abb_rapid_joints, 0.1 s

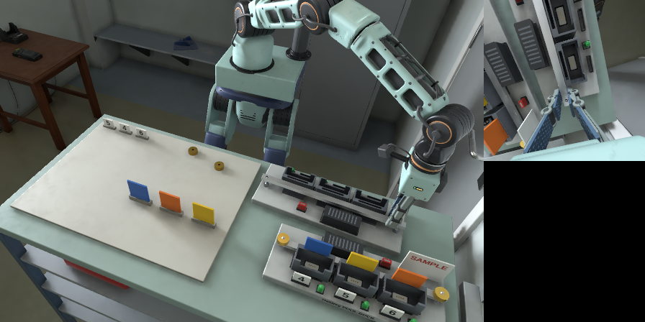R joints -40 60 20 56 -19 67 -26, 457 498 946, 0 -1 -100, -100 9 0, 15. Torso joints 405. Base. Camera 1070 284 1616, -69 -20 -70, -32 95 5
MoveAbsJ [-40.2,59.9,20.4,55.9,-19.3,67.4,-26.2], vmax, fine, tool0;
g_MoveTo 15.1;
Set_torso [404.9];
Set_base [0.0,0.0,0.0];

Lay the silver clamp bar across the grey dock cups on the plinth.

MoveAbsJ [-40.3,60.5,20.2,56.0,-19.5,67.0,-26.0], vmax, fine, tool0;
g_MoveTo 0.0;
Set_base [-0.1,-0.1,0.0];
